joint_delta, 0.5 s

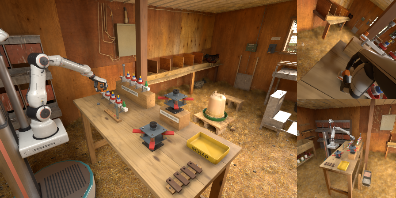R joints -29 10 107 -43 36 43, 626 256 927, 4 0 -100, 100 2 4, 8, tips 24 46 153, 27 87 156, 9 64 89, -14 61 79, -31 59 72. Torso joints 402. Base. Camera 77 -1236 1522, 56 72 -41, 79 -61 0

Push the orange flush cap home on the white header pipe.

R500497497506508489492t502519492i502481491m500500500r500500499l501500500 B500500500
